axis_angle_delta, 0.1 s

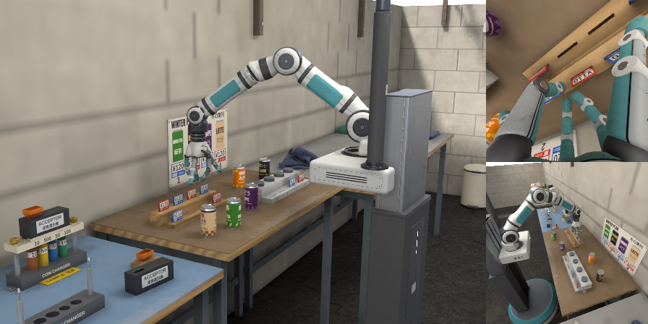R 649 214 123, 0 -1 -100, 100 9 0, 18, tips 0 -16 146, 111 -35 131, 10 14 147, -10 14 147, -108 -35 133. Base. Camera -679 1888 656, 54 -81 -21, -83 -56 0

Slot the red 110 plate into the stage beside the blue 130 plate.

position: 1.0 2.5 -1.0; rotation: 0.99 -0.11 0.00 0.6; gripper: 1.8; thumb: 0.0 0.0 0.1; index: 0.4 -0.1 -0.4; middle: 0.0 0.0 0.0; ring: -0.1 0.1 0.0; little: -0.4 -0.1 -0.4
